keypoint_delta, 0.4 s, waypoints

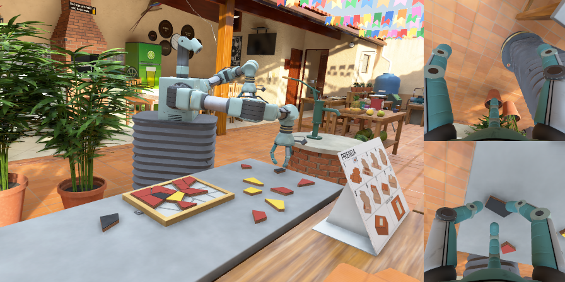R 365 409 1362, 0 100 0, -79 0 -62, 44, tips 0 -30 147, 26 15 147, -26 15 147. L 232 202 1819, 0 100 -1, 19 -1 -98, 142, tips 0 82 147, 71 -41 147, -71 -41 147. Base. Camera 454, 1 23 97, 100 -6 0

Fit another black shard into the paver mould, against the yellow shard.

R499529498498499499505500506t500505500i496498500m504498500 L500500500500500500500500500
